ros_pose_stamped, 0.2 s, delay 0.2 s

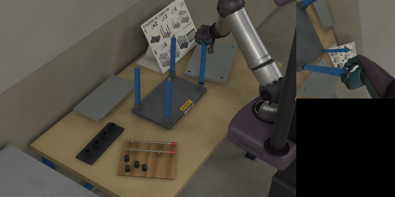R 603 -302 315, 17 -59 -79, 96 28 -1, 14, tips 18 38 122, 23 68 124, 3 66 123, -9 40 66, -21 39 60. Base. Camera -531 1310 1564, 53 -56 -63, -73 -69 0
pose: {position: {x: 0.6034, y: -0.3018, z: 0.3153}, orientation: {x: 0.567, y: 0.757, z: -0.197, w: 0.258}}
gripper: {position: 0.0141}
thumb: {thumb_x: 0.0181, thumb_y: 0.0378, thumb_z: 0.1218}
index: {index_x: 0.0230, index_y: 0.0678, index_z: 0.1244}
middle: {middle_x: 0.0034, middle_y: 0.0660, middle_z: 0.1232}
ring: {ring_x: -0.0095, ring_y: 0.0402, ring_z: 0.0665}
little: {little_x: -0.0213, little_y: 0.0394, little_z: 0.0600}
base: {forward: 0.0000, left: 0.0000, turn_left: 0.000}

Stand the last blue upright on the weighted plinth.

pose: {position: {x: 0.6039, y: -0.3026, z: 0.3078}, orientation: {x: 0.554, y: 0.767, z: -0.193, w: 0.261}}
gripper: {position: 0.0004}
thumb: {thumb_x: 0.0195, thumb_y: 0.0570, thumb_z: 0.1126}
index: {index_x: 0.0216, index_y: 0.0572, index_z: 0.1211}
middle: {middle_x: 0.0040, middle_y: 0.0569, middle_z: 0.1195}
ring: {ring_x: -0.0095, ring_y: 0.0402, ring_z: 0.0666}
little: {little_x: -0.0211, little_y: 0.0394, little_z: 0.0601}
base: {forward: -0.0001, left: -0.0001, turn_left: 0.000}
